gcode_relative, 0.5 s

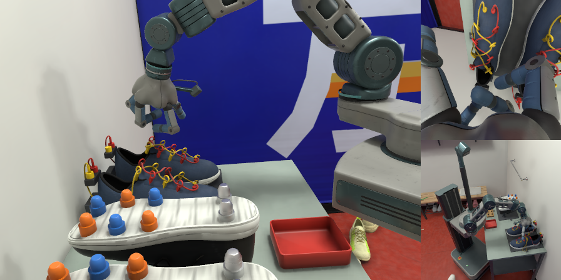R 587 320 174, 33 9 -94, -22 97 2, 83, tips 0 -125 137, 21 0 125, 0 -23 99, -21 0 125. Base. Camera -122 708 433, 72 -60 -34, -66 -75 -7

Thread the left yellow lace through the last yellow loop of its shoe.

G91 G1 X11.2 Y5.8 Z-28.3 A-11.4 B2.6 C-10.0 S82.5
